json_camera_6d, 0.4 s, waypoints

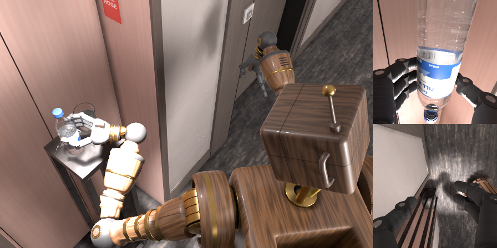R 282 -196 1555, -14 56 81, 74 61 -29, 59, tips 0 -39 145, 23 38 147, 0 38 147, -23 101 131. L -409 25 1204, -100 -4 -4, -1 80 -60, 50, tips 0 36 145, 23 -31 147, 0 -32 147, -23 -33 146. Camera 2295, 2 -61 -79
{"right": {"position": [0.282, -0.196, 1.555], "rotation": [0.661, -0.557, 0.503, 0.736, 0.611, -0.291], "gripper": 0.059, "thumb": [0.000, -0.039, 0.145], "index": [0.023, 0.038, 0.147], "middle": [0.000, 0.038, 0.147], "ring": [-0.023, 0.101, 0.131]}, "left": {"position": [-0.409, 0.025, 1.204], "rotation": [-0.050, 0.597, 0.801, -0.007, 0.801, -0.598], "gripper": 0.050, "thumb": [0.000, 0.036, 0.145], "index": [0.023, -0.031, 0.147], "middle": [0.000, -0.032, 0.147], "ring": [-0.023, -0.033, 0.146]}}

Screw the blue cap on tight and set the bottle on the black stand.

{"right": {"position": [0.282, -0.196, 1.555], "rotation": [0.661, -0.557, 0.502, 0.736, 0.611, -0.291], "gripper": 0.060, "thumb": [0.000, -0.040, 0.145], "index": [0.023, 0.038, 0.147], "middle": [0.000, 0.038, 0.147], "ring": [-0.023, 0.103, 0.128]}, "left": {"position": [-0.414, 0.035, 1.224], "rotation": [-0.037, 0.593, 0.804, -0.046, 0.803, -0.594], "gripper": 0.035, "thumb": [0.000, 0.013, 0.139], "index": [0.023, -0.019, 0.144], "middle": [0.000, -0.020, 0.145], "ring": [-0.023, -0.021, 0.144]}}
